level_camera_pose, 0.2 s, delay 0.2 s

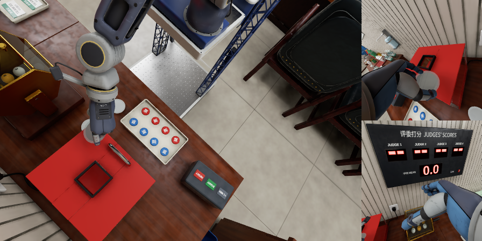R -239 242 460, 5 58 -81, -98 -12 -15, 81, tips 13 -10 103, 18 89 104, 3 90 105, -11 90 102. L -103 533 135, -23 97 -6, -26 0 97, 34, tips 14 -8 104, 13 -72 105, 6 -38 53, -9 -36 47. Camera 1616, 22 92 31, 97 -23 0
R440560365505558419402488485081t500500500i500500500m500500500r500500500 L474633284477597494474500597034t500500500i500500500m500500500r500500500

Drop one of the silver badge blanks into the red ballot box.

L474629261496600499492501600019t501478496i502523497
